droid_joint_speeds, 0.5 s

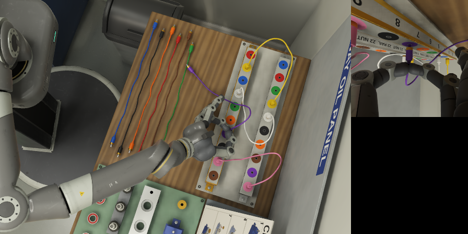R joints 82 99 70 110 86 -21 89, 680 -78 70, 69 46 -55, -56 83 0, 0, tips 0 -12 159, 30 95 177, 0 7 161, -30 94 177. Torso joints 871. Base. Camera 543 -364 1408, -2 23 -97, 99 10 0

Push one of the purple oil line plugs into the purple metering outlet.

[0.00, 0.03, -0.04, -0.03, 0.01, 0.03, -0.06, 1.00, 0.000, 0.000, 0.000, 0.000, 0.000, 0.000, 0.000, 0.000, 0.000, 0.000, 0.000, 0.000, 0.000, 0.000, 0.000, 0.000]
